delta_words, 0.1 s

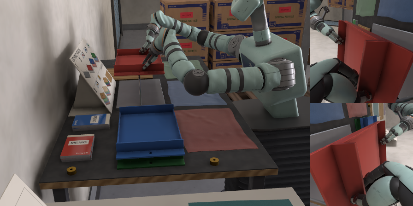R -80 435 1725, -60 80 -3, 5 0 -100, 0, tips 12 32 104, 17 45 105, 3 45 105. L -62 434 1431, -60 80 -2, 4 1 -100, 0, tips 13 -33 104, 17 -45 105, 5 -45 105. Base. Camera 1444, -1 39 92, 100 3 0

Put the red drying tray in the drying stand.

R down 2 tipaway 0t502531483i499481490m501487492 L down 3 tipaway 0 open 1t503471484i499519490m499510495
